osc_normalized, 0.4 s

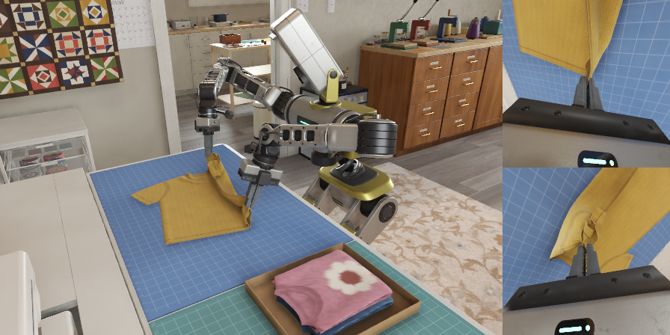R 398 -184 880, 17 23 -96, 66 70 29, 4. L 413 139 841, 33 -8 -94, -92 21 -34, 3. Base. Camera 865 993 1395, -43 -80 -42, -87 49 -3

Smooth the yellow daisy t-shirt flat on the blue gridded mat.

[-0.125, 0.045, 0.113, -0.105, 0.115, -0.202, 0.90, -0.044, 0.027, 0.035, 0.013, 0.049, 0.000, 1.00, 0.000, 0.000, 0.000]
